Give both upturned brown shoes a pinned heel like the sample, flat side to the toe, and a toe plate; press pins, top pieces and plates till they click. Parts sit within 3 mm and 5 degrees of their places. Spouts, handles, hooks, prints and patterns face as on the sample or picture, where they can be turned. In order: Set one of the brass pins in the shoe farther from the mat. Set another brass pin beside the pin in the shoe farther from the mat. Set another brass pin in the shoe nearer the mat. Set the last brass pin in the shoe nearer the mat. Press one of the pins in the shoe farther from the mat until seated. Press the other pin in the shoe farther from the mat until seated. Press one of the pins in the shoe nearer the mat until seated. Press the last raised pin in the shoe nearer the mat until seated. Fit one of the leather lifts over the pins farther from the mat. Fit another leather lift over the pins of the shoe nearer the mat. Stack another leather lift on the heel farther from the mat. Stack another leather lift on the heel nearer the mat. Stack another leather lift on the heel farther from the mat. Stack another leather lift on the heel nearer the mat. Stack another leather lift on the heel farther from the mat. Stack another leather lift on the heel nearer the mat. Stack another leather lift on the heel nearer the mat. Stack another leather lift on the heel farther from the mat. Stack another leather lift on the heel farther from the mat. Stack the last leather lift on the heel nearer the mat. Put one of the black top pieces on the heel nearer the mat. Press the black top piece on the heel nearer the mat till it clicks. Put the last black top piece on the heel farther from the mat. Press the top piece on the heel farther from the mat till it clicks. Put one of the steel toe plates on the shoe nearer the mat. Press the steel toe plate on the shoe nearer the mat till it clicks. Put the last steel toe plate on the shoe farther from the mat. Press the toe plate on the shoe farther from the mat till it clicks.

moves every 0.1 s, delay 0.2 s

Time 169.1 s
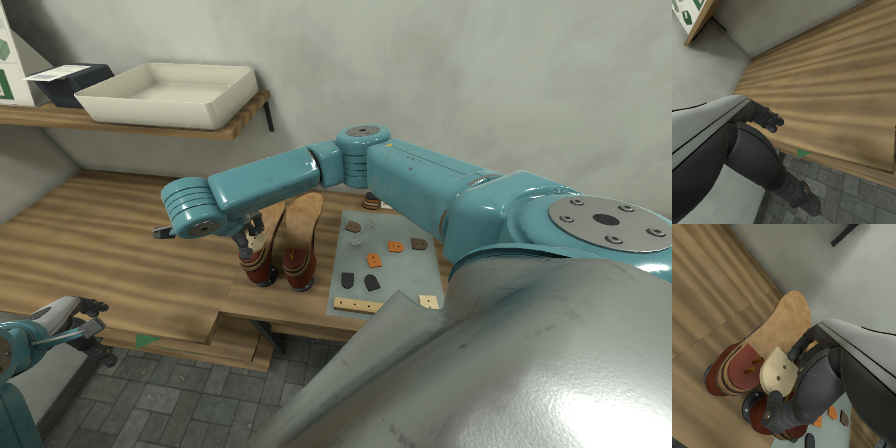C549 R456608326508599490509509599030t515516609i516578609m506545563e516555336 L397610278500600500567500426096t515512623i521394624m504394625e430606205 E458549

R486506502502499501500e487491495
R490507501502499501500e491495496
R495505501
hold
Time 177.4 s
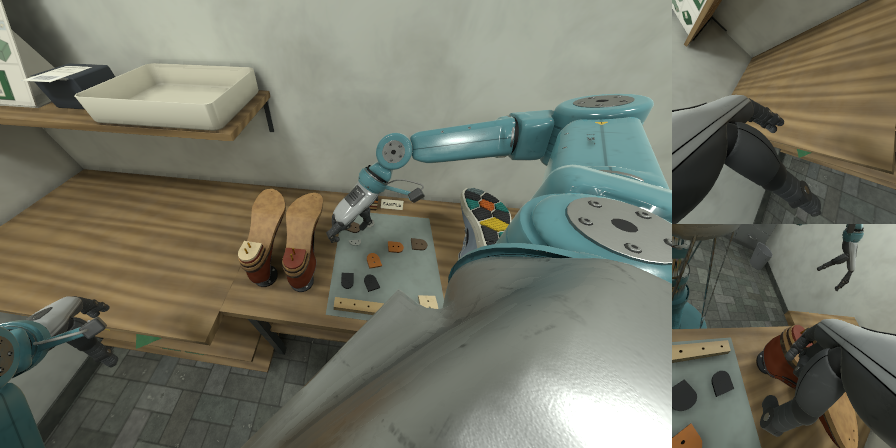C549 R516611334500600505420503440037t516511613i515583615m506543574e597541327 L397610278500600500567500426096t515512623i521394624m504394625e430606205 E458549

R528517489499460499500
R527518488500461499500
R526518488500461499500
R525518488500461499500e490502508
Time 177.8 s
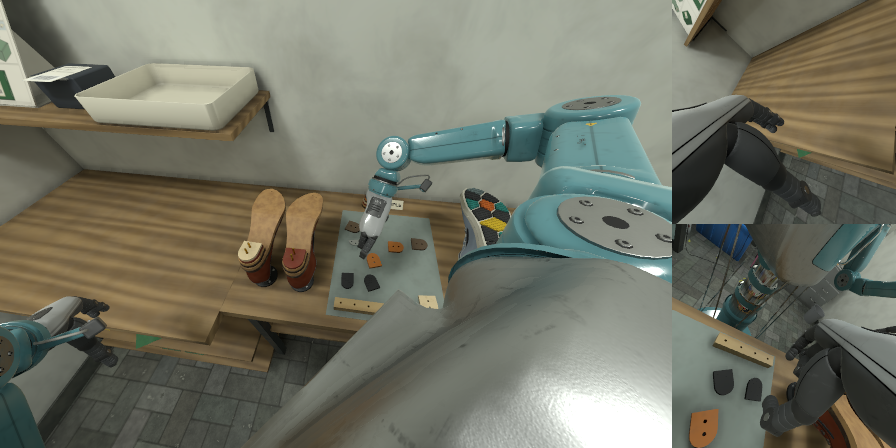C549 R528617330497600503467502406037t516511613i515583615m506543574e594542329 L397610278500600500567500426096t515512623i521394624m504394625e430606205 E458549

R525518488500461499500
R525517488500462498500
R525518487500462498500
R525518487500462499500
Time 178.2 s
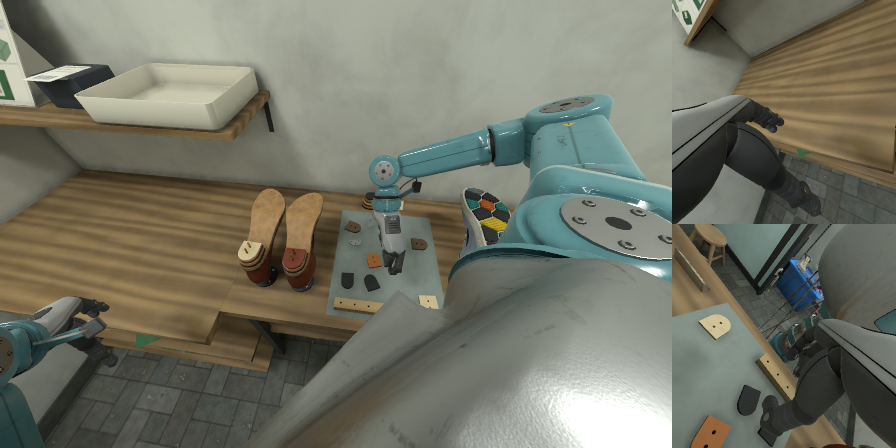C549 R538624325497600502517502401037t516511613i515583615m506543574e591543331 L397610278500600500567500426096t515512623i521394624m504394625e431606205 E458549

R525518487500462499500
R525517487500462499500
R525518487500462499500e495506502
R525518487501462499500e495506502
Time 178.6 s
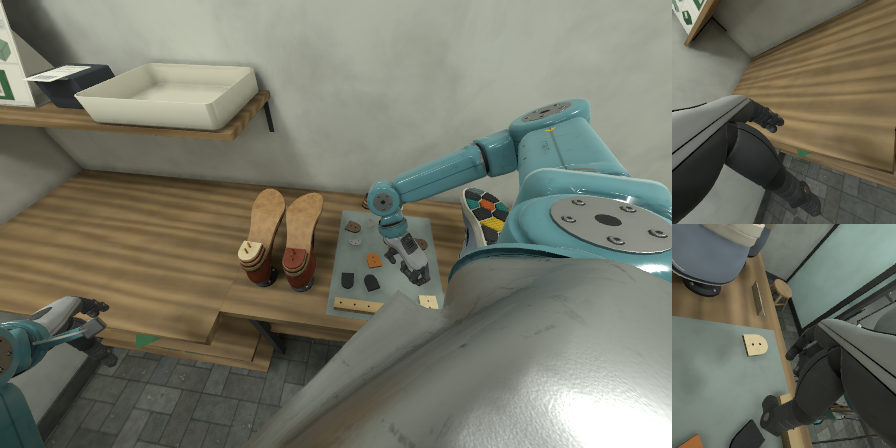C549 R549632319498600500568501427037t516511613i515583615m506543574e589546333 L397610278500600500567500426096t515512623i521394624m504394625e430606205 E458549

R524519488501465499500e498509500
R525520487500471499500e502513496
R524520488500478500500e506513493
R520520490501487500500
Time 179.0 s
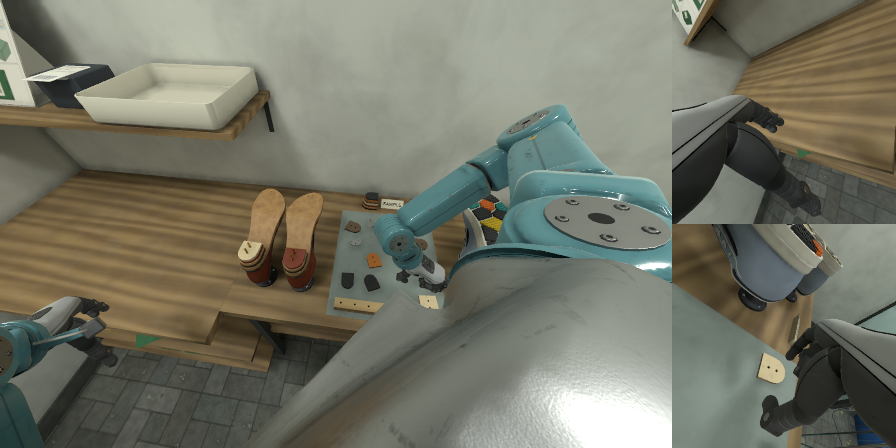C549 R560640314499600500597501474037t516511613i515583615m506543574e588549333 L397610278500600500567500426096t515512623i521394624m504394625e431606205 E458549

R514517493501494500500
R507509497
hold
hold
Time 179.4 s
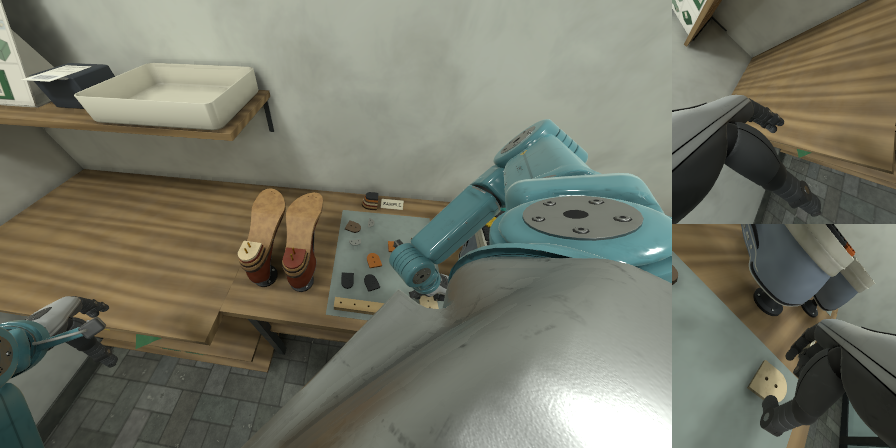C549 R569648309500600500600500497037t516511613i515583615m506543574e589554331 L397610278500600500567500426096t515512623i521394624m504394625e430606205 E458549

hold
R499503501
R499507500
R500510500
R500511500
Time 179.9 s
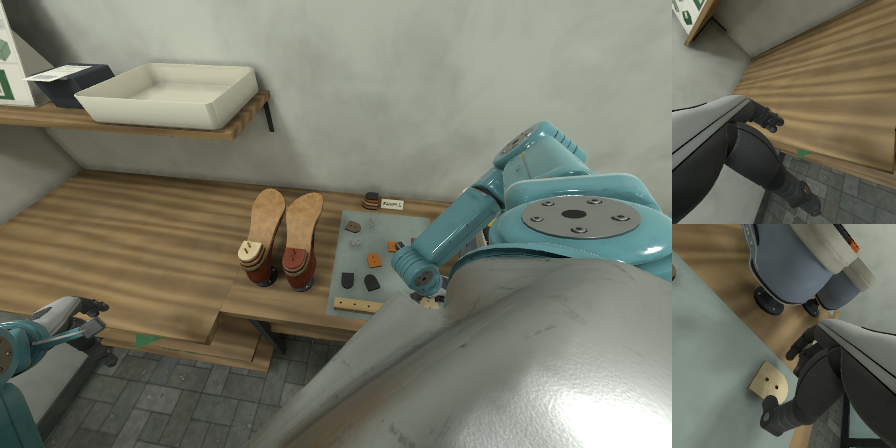C549 R569649309500600500600500497037t516511613i515583615m506543574e589554331 L397610278500600500567500426096t515512623i521394624m504394625e430606205 E458549

R500511500
R500510500
R500507500
R500505500
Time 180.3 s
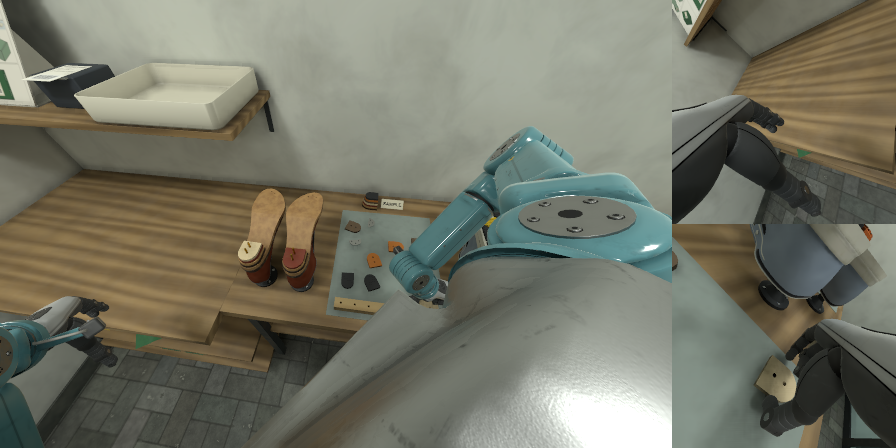C549 R569654309500600500600500497037t516511613i515583615m506543574e586557332 L397610278500600500567500426096t515512623i521394624m504394625e430606205 E458549

hold
hold
R500508500t500502497i500497496
R500512500t500505494i500495493
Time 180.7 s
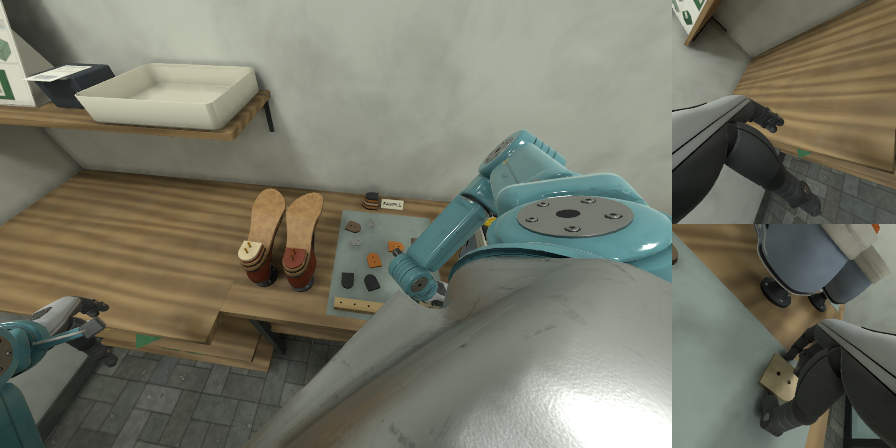C549 R569656309500600500600500497037t516511613i515583615m506543574e585558333 L397610278500600500567500426096t515512623i521394624m504394625e431606205 E458549

R500512500t501505494i501494494
Rt500505497i501494497
Rt501505499i501495500
Rt501504500i500500501
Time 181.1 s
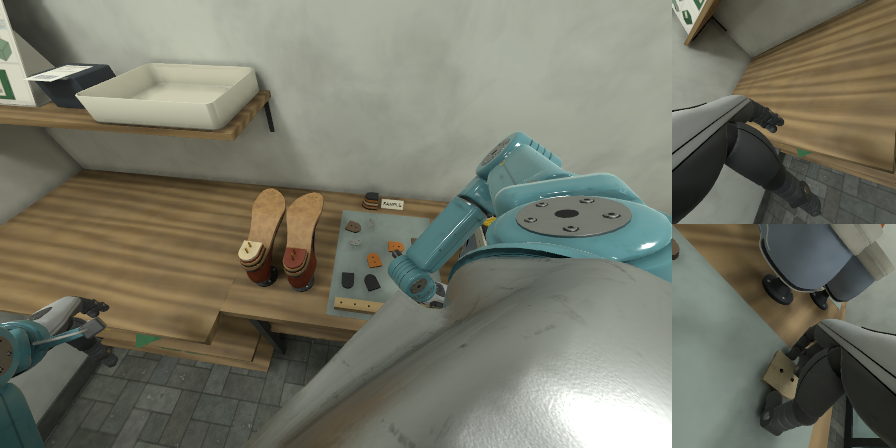C549 R569657309500600500600500497031t516515607i516579608m506543574e584559333 L397610278500600500567500426096t515512623i521394624m504394625e431606205 E458549

Ri500497500m500500499
Rt501507499i501494499m500500497
R501503501t501510498i501490498
R501501501m500500497
R501497501t501510498i501490498m500500497
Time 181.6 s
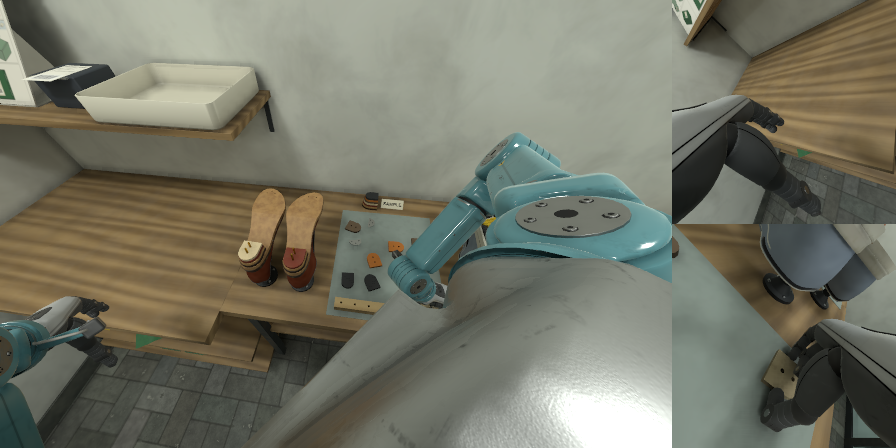C549 R569658309500600500600500497027t516518606i516577607m506544573e584559333 L397610278500600500567500426096t515512623i521394624m504394625e431606205 E458549

R500495500m500500497
R500492500
R500490500m500500497
R501490499500502500500
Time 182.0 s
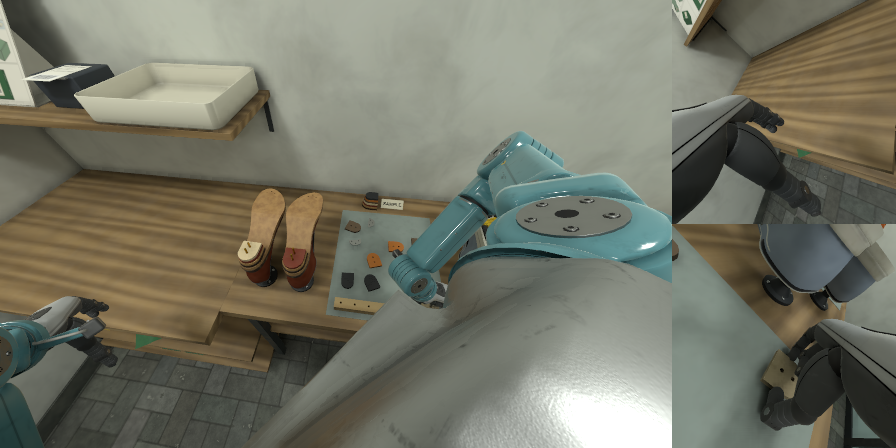C549 R569657309500600500600500497026t516519607i516576607m506544569e584558332 L397610278500600500567500426096t515512623i521394624m504394625e430606205 E458549

R503493499500506500500m500500497
R503498499500514500500
R501502500500521500500m500500497
R501505500500529500500
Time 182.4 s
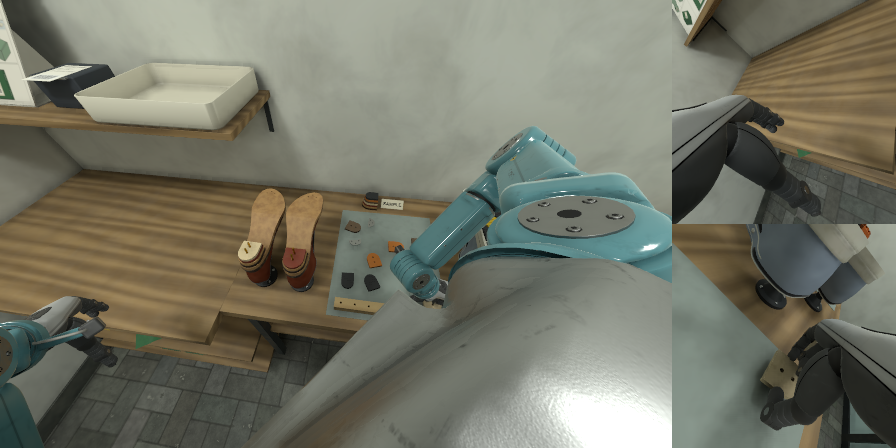C549 R570653309500600500600500493026t516519607i516576607m506544566e587556332 L397610278500600500567500426096t515512623i521394624m504394625e430606205 E458549

R501507500500533500500
R500507500500532500500m500501499
R500506500499528500500
R500506500499521500500
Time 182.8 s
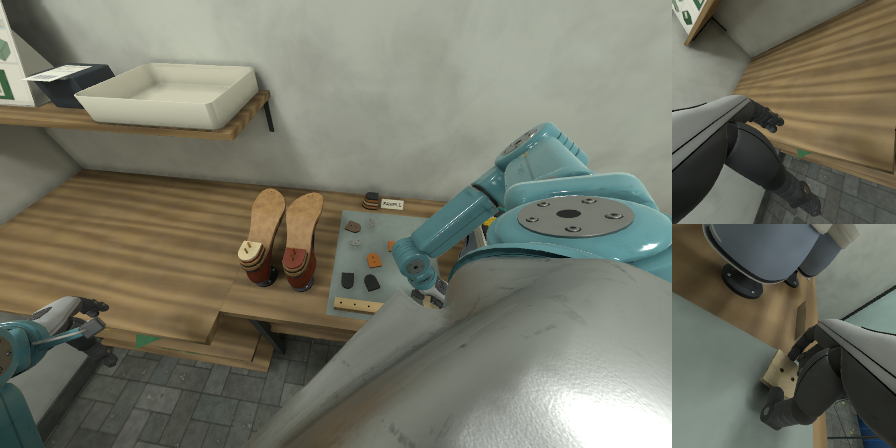C549 R570655308500600501589500454026t516519607i516576607m506544563e590554330 L397610278500600500567500426096t515512623i521394624m504394625e430606205 E458549

R501506500500513500500
R500503500500506500500
R500501500
hold
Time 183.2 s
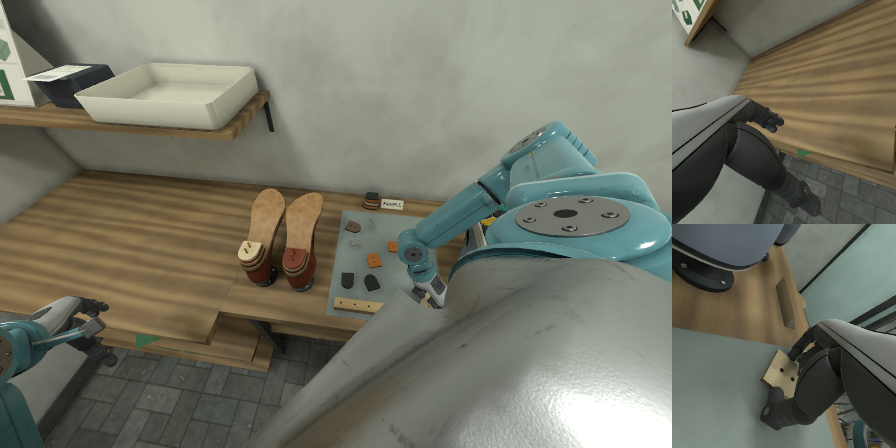C549 R570658308500600500569500428026t516519607i516577607m506545563e591553330 L397610278500600500567500426096t515512623i521394624m504394625e430606205 E458549

hold
Rt500507498i501492498
Rt500502500i500497500
R500500500t500499500i500501500
hold
R500500500t499498500i500502501
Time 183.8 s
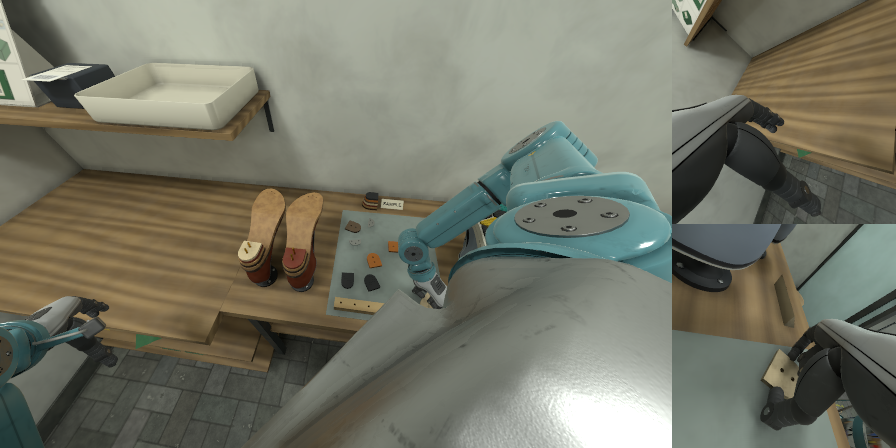C549 R570657309500600500569500427028t516518607i516578607m506545563e591553330 L397610278500600500567500426096t515512623i521394624m504394625e430606205 E458549

Rt499497502i499502503
Rt499494507i499506509m500500502
Rt499493507i499507509m500499506
Rt499492506i499509508
Rt499492504i499511506m500500506
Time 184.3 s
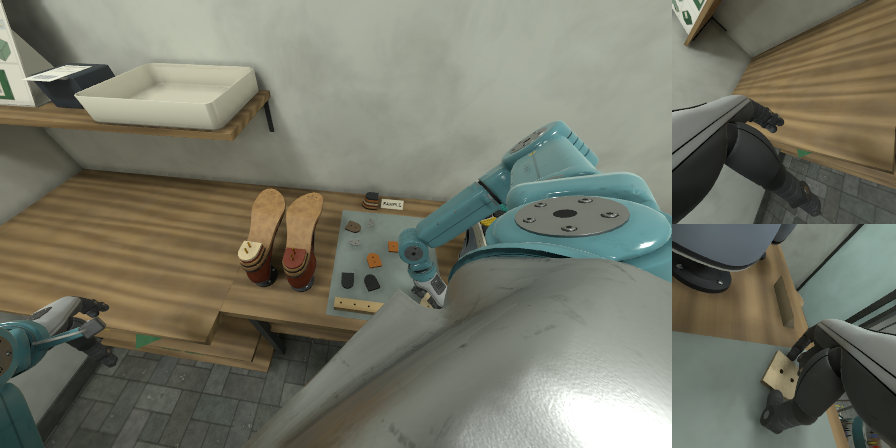C549 R570657309501600500569499427030t515516609i516578610m506545563e592553330 L397610278500600500567500426096t515512623i521394624m504394625e431606205 E458549

Rt499492504i499512505m500500506
R500506500t499492503i498513504m500500505
R500506500t499492502i498514503
R500504500i498514502
